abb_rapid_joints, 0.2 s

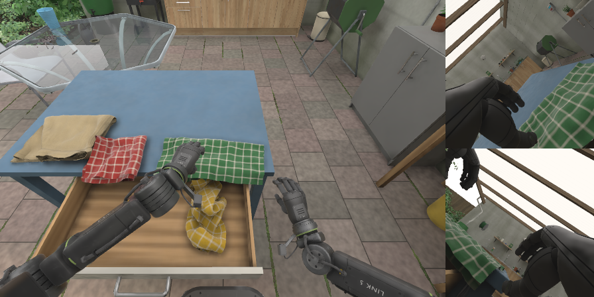R joints -6 52 -50 113 -100 -46 132, 423 -170 814, 83 26 -49, 46 14 87, 40, tips 13 13 104, 17 66 105, 3 66 105, -10 66 103, -23 68 92. L joints 15 35 -45 131 -9 -60 43, 478 75 891, 51 -10 -85, -80 31 -51, 40, tips 12 -13 104, 18 -66 106, 3 -66 105, -10 -66 102, -23 -68 91. Torso joints 697. Base. Head 0 50. Camera 129 0 1363, 64 0 -77, 0 -100 0
T_ROB_R: MoveAbsJ [-6.2,52.3,-49.8,112.7,-99.7,-46.4,132.1], vmax, fine, tool0;
T_ROB_R: g_MoveTo 40.5;
T_ROB_R: Set_thumb [12.7,12.7,104.4];
T_ROB_R: Set_index [17.4,65.9,105.2];
T_ROB_R: Set_middle [3.4,65.6,105.1];
T_ROB_R: Set_ring [-10.2,66.0,102.6];
T_ROB_R: Set_little [-22.9,67.9,92.1];
T_ROB_L: MoveAbsJ [15.4,34.9,-44.7,130.5,-8.9,-60.5,42.7], vmax, fine, tool0;
T_ROB_L: g_MoveTo 40.0;
T_ROB_L: Set_thumb [12.3,-13.0,104.5];
T_ROB_L: Set_index [17.7,-65.5,105.5];
T_ROB_L: Set_middle [3.3,-65.5,105.3];
T_ROB_L: Set_ring [-10.1,-66.1,102.3];
T_ROB_L: Set_little [-23.3,-67.7,91.4];
Set_torso [697.4];
Set_base [0.0,0.0,0.0];
Set_head [0.0,49.9];

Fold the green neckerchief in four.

T_ROB_R: MoveAbsJ [-4.8,52.8,-51.1,110.7,-103.4,-46.5,136.3], vmax, fine, tool0;
T_ROB_R: g_MoveTo 40.6;
T_ROB_R: Set_thumb [12.8,12.5,104.3];
T_ROB_R: Set_middle [3.4,65.7,105.0];
T_ROB_R: Set_ring [-10.2,66.1,102.6];
T_ROB_R: Set_little [-22.8,68.1,92.1];
T_ROB_L: MoveAbsJ [27.1,28.1,-48.6,122.3,3.4,-66.9,36.5], vmax, fine, tool0;
T_ROB_L: g_MoveTo 40.1;
T_ROB_L: Set_thumb [12.4,-12.9,104.5];
T_ROB_L: Set_middle [3.3,-66.2,105.2];
T_ROB_L: Set_little [-23.3,-67.8,91.3];
Set_head [-0.2,49.9];
